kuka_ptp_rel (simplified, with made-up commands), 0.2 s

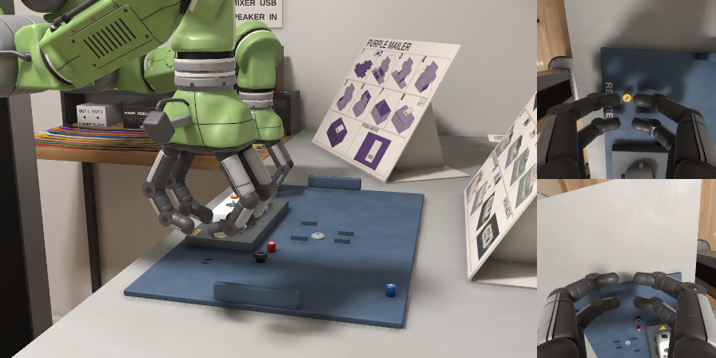R joints 16 -23 80 55 122 146 -65, 459 -306 110, 1 0 -100, -99 17 -1, 17, tips 19 -17 131, 18 17 130, -18 17 130, -18 -17 130. L joints -2 -46 67 83 134 129 -42, 358 186 17, 0 0 -100, 100 3 0, 15, tips 19 15 131, 18 -16 130, -18 -15 131, -18 15 130. Torso joints 710. Base. Camera 692 -898 331, -27 93 -25, 96 28 -1

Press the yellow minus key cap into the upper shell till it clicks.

R: GRIP(17.4)
L: PTP_REL {A1 -0.01, A2 0.12, A3 -0.29, A4 -0.01, A5 0.18, A6 -0.28, A7 0.19}
L: GRIP(5.5)
L: SET_thumb({thumb_x 0.0, thumb_y -4.9, thumb_z 0.0})
L: SET_index({index_x 0.0, index_y 5.1, index_z 0.1})
L: SET_middle({middle_x 0.0, middle_y 5.1, middle_z 0.1})
L: SET_ring({ring_x 0.0, ring_y -5.1, ring_z 0.1})
